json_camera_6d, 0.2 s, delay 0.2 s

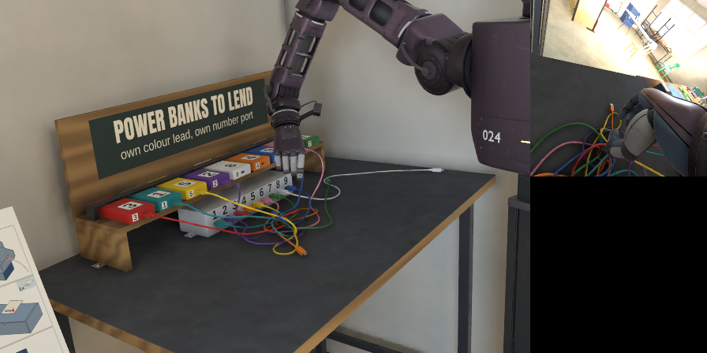R 71 6 1227, 9 95 29, 5 28 -96, 11, tips 15 23 91, 14 56 92, 5 36 62, -8 33 55, -18 33 50. Base. Camera 1322, -9 -95 -29
{"arm": {"position": [0.071, 0.006, 1.227], "rotation": [0.994, -0.104, 0.025, 0.054, 0.283, -0.958], "gripper": 0.011, "thumb": [0.015, 0.023, 0.091], "index": [0.014, 0.056, 0.092], "middle": [0.005, 0.036, 0.062], "ring": [-0.008, 0.033, 0.055], "little": [-0.018, 0.033, 0.050]}, "base": [0.000, 0.000, 0.000]}

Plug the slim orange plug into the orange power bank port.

{"arm": {"position": [0.066, 0.016, 1.202], "rotation": [0.967, -0.012, -0.255, -0.240, 0.300, -0.923], "gripper": 0.011, "thumb": [0.015, 0.022, 0.090], "index": [0.014, 0.057, 0.092], "middle": [0.005, 0.037, 0.062], "ring": [-0.008, 0.033, 0.055], "little": [-0.018, 0.033, 0.050]}, "base": [0.000, 0.000, 0.000]}
